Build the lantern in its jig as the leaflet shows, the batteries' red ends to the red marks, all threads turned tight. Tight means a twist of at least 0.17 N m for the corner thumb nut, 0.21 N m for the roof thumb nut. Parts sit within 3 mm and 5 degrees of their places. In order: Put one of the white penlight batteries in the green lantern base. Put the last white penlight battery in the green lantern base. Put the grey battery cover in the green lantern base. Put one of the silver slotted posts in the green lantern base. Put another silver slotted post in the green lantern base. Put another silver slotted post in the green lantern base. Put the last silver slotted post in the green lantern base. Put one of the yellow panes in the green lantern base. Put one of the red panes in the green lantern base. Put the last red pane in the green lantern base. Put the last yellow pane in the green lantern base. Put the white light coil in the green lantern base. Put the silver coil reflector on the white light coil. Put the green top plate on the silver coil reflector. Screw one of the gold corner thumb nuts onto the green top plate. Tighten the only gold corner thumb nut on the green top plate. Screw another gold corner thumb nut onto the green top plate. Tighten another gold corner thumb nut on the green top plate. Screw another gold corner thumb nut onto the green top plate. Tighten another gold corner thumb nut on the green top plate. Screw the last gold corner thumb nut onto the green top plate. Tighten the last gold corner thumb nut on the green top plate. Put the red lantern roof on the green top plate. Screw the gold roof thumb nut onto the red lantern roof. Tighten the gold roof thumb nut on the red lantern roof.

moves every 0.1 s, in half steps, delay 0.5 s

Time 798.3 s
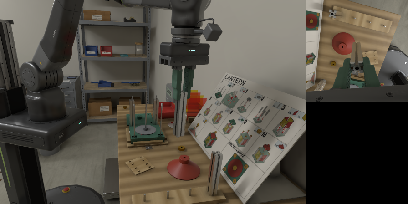C519 R518535370500600500416500446019e448455421

R441474599500434503500
R442476595500438503500
R449480582503446503500
R459488564503458503500
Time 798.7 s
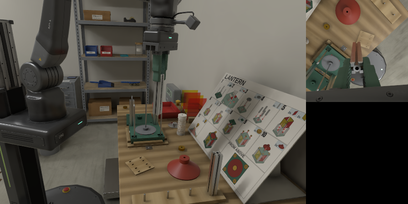C519 R505529392497600500453499412019e432443435

R475508540501474501500
R487528521500486500500
R494538509
R499534501
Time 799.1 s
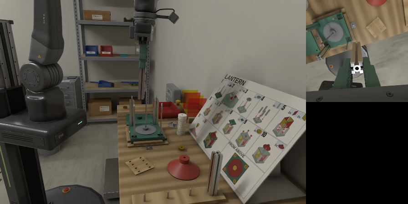C519 R491524415496600499504499400019e412435446

R500520500
hold
hold
hold
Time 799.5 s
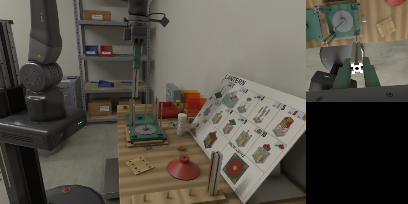C519 R488529421495600498517499402019e409435448

hold
hold
hold
R499500499
hold
